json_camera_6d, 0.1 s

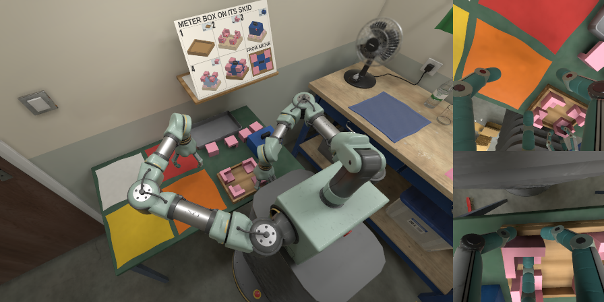R 173 159 1051, 3 63 78, -100 -5 8, 42, tips 0 -28 147, 25 14 146, -26 15 147. L -169 44 976, 1 59 81, 1 -81 59, 89, tips 0 53 146, 46 -26 147, -45 -26 147. Base. Camera 993, 0 -59 -81
{"right": {"position": [0.173, 0.159, 1.051], "rotation": [-0.090, 0.774, -0.627, -0.996, -0.053, 0.077], "gripper": 0.042, "thumb": [0.000, -0.028, 0.147], "index": [0.025, 0.014, 0.146], "middle": [-0.026, 0.015, 0.147]}, "left": {"position": [-0.169, 0.044, 0.976], "rotation": [-1.000, -0.005, 0.013, 0.012, -0.808, 0.590], "gripper": 0.089, "thumb": [0.000, 0.053, 0.146], "index": [0.046, -0.026, 0.147], "middle": [-0.045, -0.026, 0.147]}, "base": [0.000, 0.000, 0.000]}

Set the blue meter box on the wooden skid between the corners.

{"right": {"position": [0.172, 0.146, 1.035], "rotation": [-0.090, 0.774, -0.627, -0.996, -0.054, 0.077], "gripper": 0.042, "thumb": [0.000, -0.029, 0.147], "index": [0.025, 0.015, 0.146], "middle": [-0.026, 0.014, 0.147]}, "left": {"position": [-0.169, 0.044, 0.976], "rotation": [-1.000, -0.005, 0.013, 0.012, -0.807, 0.590], "gripper": 0.090, "thumb": [0.000, 0.052, 0.146], "index": [0.046, -0.026, 0.147], "middle": [-0.045, -0.026, 0.147]}, "base": [0.000, 0.000, 0.000]}
